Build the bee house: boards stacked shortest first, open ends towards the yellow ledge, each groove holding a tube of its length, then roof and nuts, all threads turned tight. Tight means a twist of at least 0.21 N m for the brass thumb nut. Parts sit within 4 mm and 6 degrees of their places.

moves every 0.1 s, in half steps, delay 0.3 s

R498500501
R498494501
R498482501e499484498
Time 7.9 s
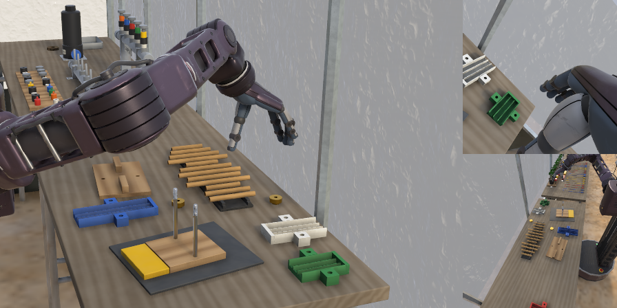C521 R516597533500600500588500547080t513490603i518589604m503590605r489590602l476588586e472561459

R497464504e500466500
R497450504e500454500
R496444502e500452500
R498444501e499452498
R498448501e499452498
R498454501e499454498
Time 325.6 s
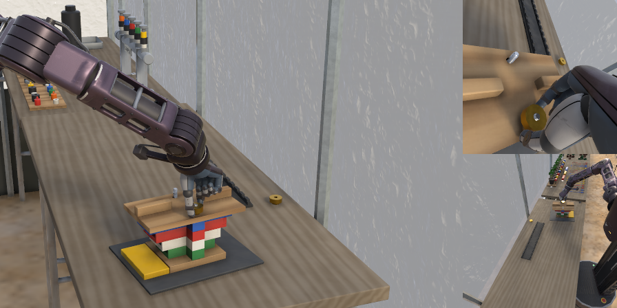C521 R490635550501600500513500599015t513520604i513559605m505537562r492533556l482533550e432559520

R495498503500612500500t505540479i507462479r500500497
R496496502500620500500t506540478i505463478m500500497
R498496501500620500500t510540478i503463478m501500497r500500498l501500498
R501496502500618500500t511538479i505463479r500500498
R501496502500616500500t512536482i505466482m500500497r500500498l500500498
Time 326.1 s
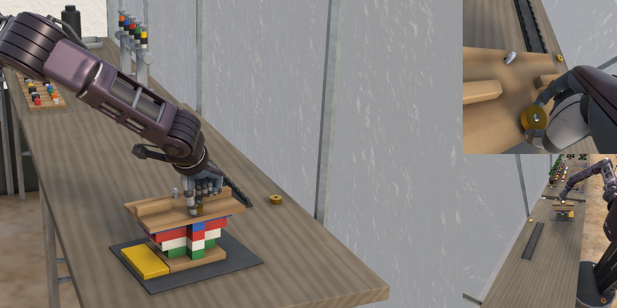C521 R489635550500600500554500584010t508523603i515556605m505537559r492533553l482533548e427551518

R502496504502614499500t510530487i503471487r500500498l500500498
R502496504499616498500t509526490i503476491m500500498r500500498
R499496503499618498500t507521493i502481494m500500498r500500498l500501498
R499498503498618501500t506517495i501486496m500500498r500501498
R501498502498620501500t503510498i501491498l500500499e555494580
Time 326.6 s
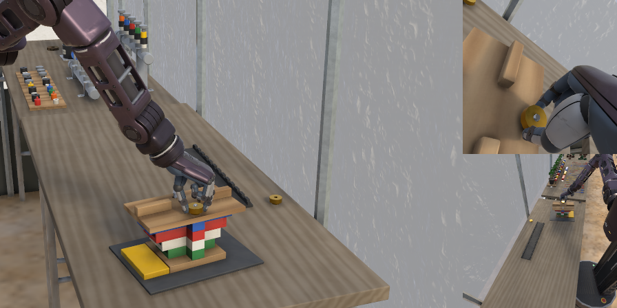C521 R489635550500600501600500501012t512522604i513556605m505537555r492533550l482533545e437533534

R501498502498620501500t500503499i501497499m500500501r500500501l500499501
R502498504500600500500t498499500i500501500e541506563
R502498504500522500500t499498500i501503500
R501498502500442500500t500497500i500503500
R497498499502392499500e458496434
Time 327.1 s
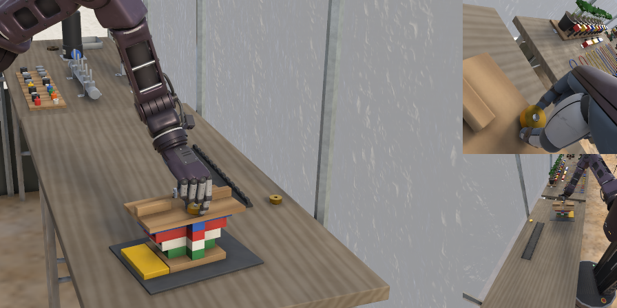C521 R489635550500600500558500419014t513521604i513558605m505537555r492533549l482533544e450532552

R496498500502382499500i500501500
R496498502500378500500t500499500i500498500
R499500503500380500500
R499500503500384500500t500499500i500499500m500500503r500500502l500500501
R496500502500388500500i500501500m500500505r500500503
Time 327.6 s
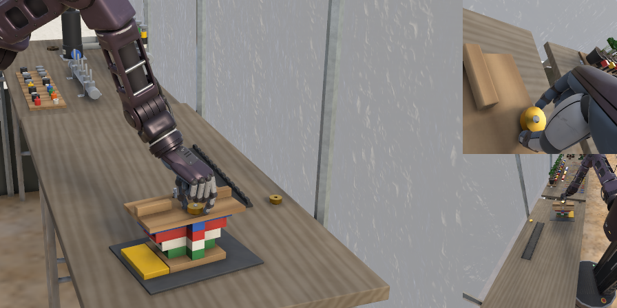C521 R490635550500600500598500479018t513517604i513560605m505537555r492533550l482533545e441531539

R496500500499390498500t499500500m500500505r500500503l500501503
R498500501499388498500t500501500m500500504r500501503l500500503
R500500504500384500500m500500502r500500502
R501498506500382500500t500504500i500497500m500500502r500500502l501499503
R501498506500382500500t500505500i500501500
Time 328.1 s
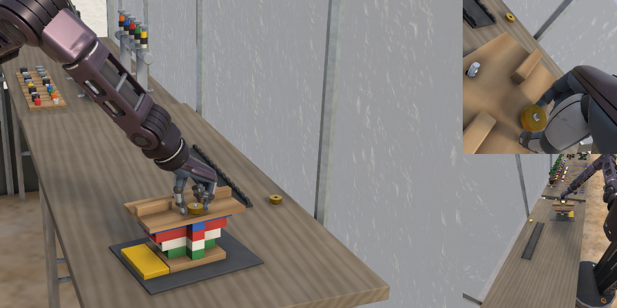C521 R489635550500600500574500567019t513517604i513561605m505537560r492533553l482533547e427546519

R498496505500386500500t500503500i500499500
R497498504501452502500t500509498i501491498m500500499l500501500
R497498504501538502500t502523492i503476492m500500498r500500498l500500498
R497498504500598500500t504536483i506465483m500500497
R496496502500618500500t505539479i507464480m500500497r500500497l501500498
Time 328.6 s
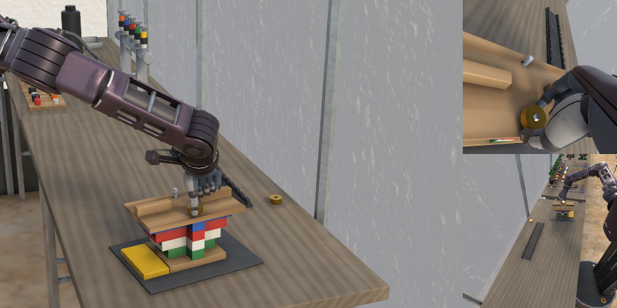C521 R490635550501600500498500600014t514521605i513559605m505537562r492533555l482533550e434562521

R498496501500618500500t504532486i505471487m500500497l501500498
R499496503500614500500t506534484i506469485m500500497r500500498
R499496503500612500500t506535483i506467483r500500498l500500498
R500496504502610499500t506532485i505469485m500500497r500500498l500500498
R502496504502610499500t505525490i504476491r500500498
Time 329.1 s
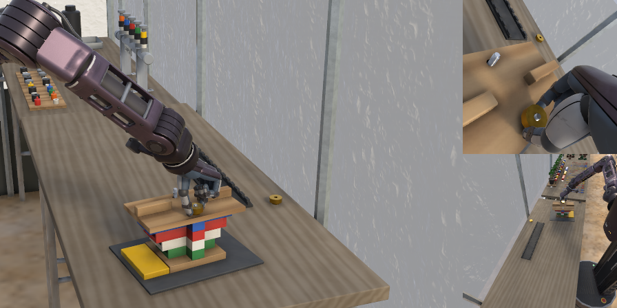C521 R489636550500600500576500564011t512523604i513557605m505537557r492533552l483533547e427545520

R502496504500612500500t504522492i503479493m500500498r500500498l500500498
R502496504498616501500t505520493i501482494m500501498e565472591
R500496504498620501500t507520493r499501498l500501499
R501498502497618499500t504512497i501489497r500501500
R501496502499620498500t499502500i502498500m500499501r500500501l500500501e542516547
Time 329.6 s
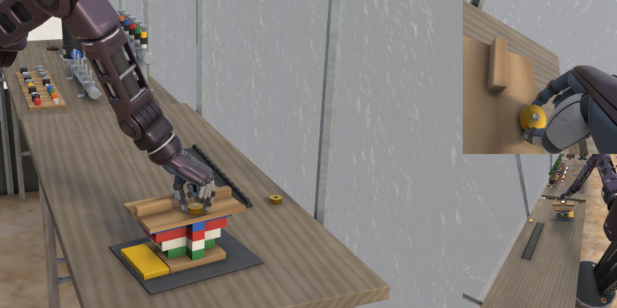C521 R489635550500600501597501475012t510522604i515556605m505537554r492533549l482533544e442531539

R499496503500578500500t499499500i502501500
R501498502501496502500t499498500i501503500
R501498502500422500500i501502500
R498498501502386499500e454492440
R496498502502380499500i501498500
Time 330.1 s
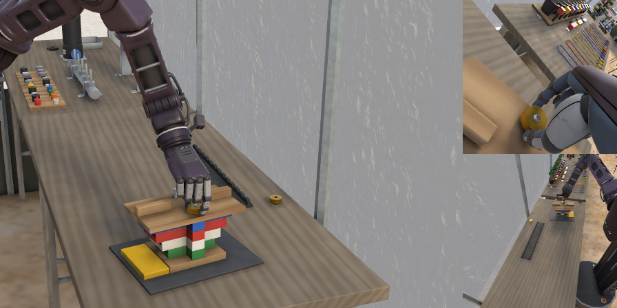C521 R490635550500600500559500420015t509520604i516558605m506536554r492533549l482533545e449533549

R499498503500378500500t500500499
R499500503499380498500
R498500501499382498500t501498500i499500500m500500502r500500501l500500501
R496502500498384501500t501498500
R496502502498384501500t501498500
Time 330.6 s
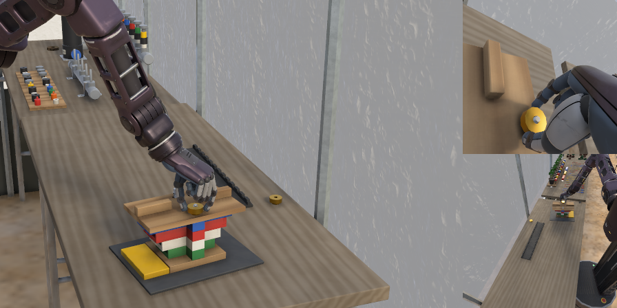C521 R490635550500600500600500505016t510518604i517557605m506536554r492533550l482533545e436534532

R499500503500382500500t500499500
R500498504500382500500
R498496505500380500500t502505501i496502500m500500506r500500505l500500504
R498498505501380502500
R497498504501396502500
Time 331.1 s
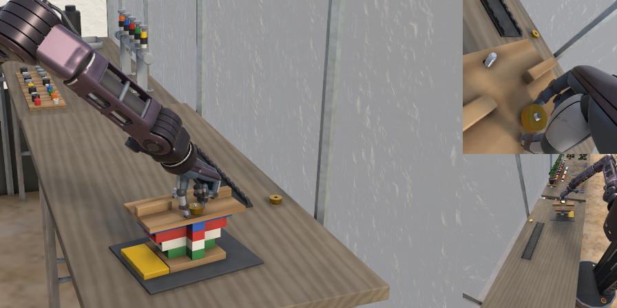C521 R490636550501600500551500586020t510516604i516560606m505536556r492533550l482533546e428552518

R496498502501440502500t501503499i500496499
Rt502515496i502483496m500500499r499501499l500500499
R497496504500496500500t503530488i505469488m500500498r500500498l501500498
Rt505541478i507460477m500500497r500500497
Ri508462478m500500497l501500498
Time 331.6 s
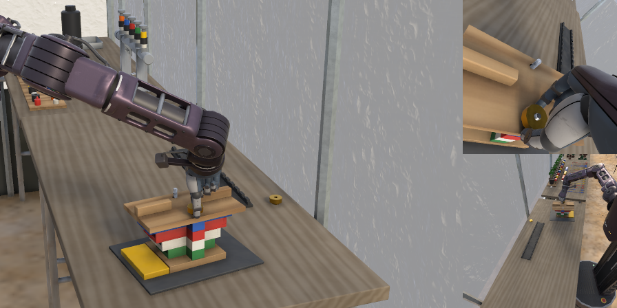C521 R489636550500600500486500599013t513522604i513558605m506536562r492534555l482533550e436564522

Ri508463479m500500497r500500498l500500498
Rt505536481i507465481m500500497r500500498l500500498
Rt504532485i506468485r500500498l500500498
R495496504t503526490i505474490m500500497r500500498
Rt501520493i503480493r500500498l500501498
